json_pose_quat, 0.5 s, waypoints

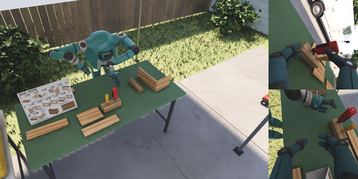R 466 -275 299, 10 60 -79, 100 -5 9, 28, tips 0 -23 146, 12 22 147, -12 22 147. L 608 -45 175, 91 -3 -41, 34 -49 80, 65, tips 0 42 145, 12 -41 147, -12 -41 147. Base. Camera 1858 -517 1359, -65 34 -68, 43 90 5
{"right": {"position": [0.466, -0.275, 0.299], "rotation": [0.190, -0.676, -0.663, -0.258], "gripper": 0.028, "thumb": [0.000, -0.023, 0.146], "index": [0.012, 0.022, 0.147], "middle": [-0.012, 0.022, 0.147]}, "left": {"position": [0.608, -0.045, 0.175], "rotation": [0.287, 0.729, 0.414, 0.463], "gripper": 0.065, "thumb": [0.000, 0.042, 0.145], "index": [0.012, -0.041, 0.147], "middle": [-0.012, -0.041, 0.147]}, "base": [0.000, 0.000, 0.000]}

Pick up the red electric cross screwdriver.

{"right": {"index": [0.012, 0.023, 0.147]}, "left": {"position": [0.628, -0.089, 0.163], "rotation": [0.113, 0.775, 0.210, 0.585], "gripper": 0.066, "index": [0.012, -0.041, 0.146]}}
